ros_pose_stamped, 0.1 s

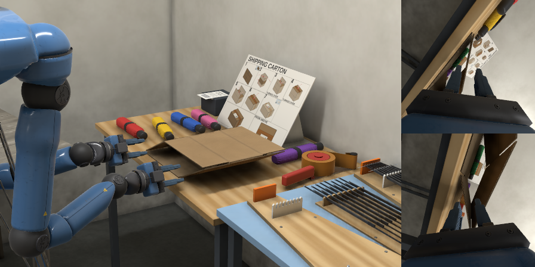R 516 -153 48, 99 -2 -10, 10 51 86, 32. L 550 89 55, 99 -4 -12, 13 49 86, 32. Base. Camera -557 -1566 821, 60 72 -34, 77 -64 0
right_pose: {position: {x: 0.5161, y: -0.1531, z: 0.0478}, orientation: {x: 0.374, y: 0.641, z: 0.326, w: 0.585}}
right_gripper: {position: 0.0324}
left_pose: {position: {x: 0.5497, y: 0.0888, z: 0.0550}, orientation: {x: 0.390, y: 0.639, z: 0.321, w: 0.579}}
left_gripper: {position: 0.0320}
base: {forward: 0.0000, left: 0.0000, turn_left: 0.000}

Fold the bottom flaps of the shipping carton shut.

right_pose: {position: {x: 0.5152, y: -0.1630, z: 0.0442}, orientation: {x: 0.384, y: 0.624, z: 0.332, w: 0.595}}
left_pose: {position: {x: 0.5550, y: 0.0766, z: 0.0570}, orientation: {x: 0.384, y: 0.624, z: 0.333, w: 0.594}}
base: {forward: 0.0001, left: 0.0000, turn_left: 0.000}
